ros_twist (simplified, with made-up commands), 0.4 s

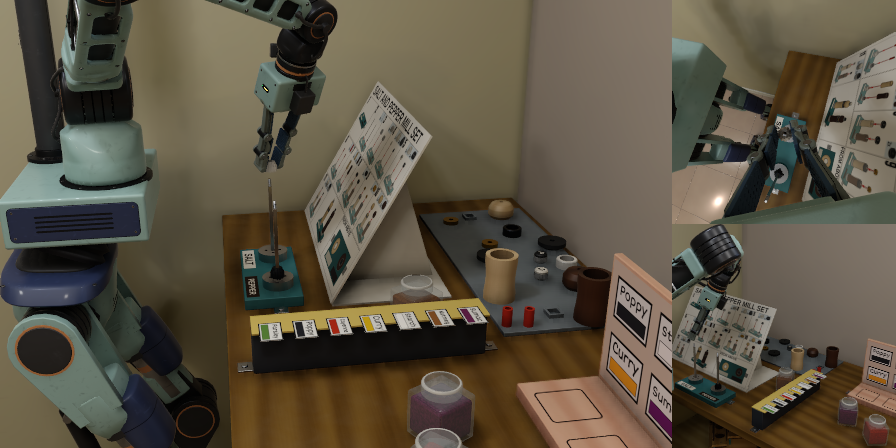R 305 39 212, -22 37 -90, 86 51 0, 22. Base. Camera 235 -1287 599, 13 92 -36, 99 -14 -1

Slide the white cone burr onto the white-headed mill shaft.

twist: {linear: {x: -0.004, y: 0.001, z: -0.076}, angular: {x: 0.03, y: 0.02, z: 0.00}}
gripper: {position: 0.017}
cmd_vel: {linear: {x: 0.000, y: 0.000}, angular: {z: 0.000}}
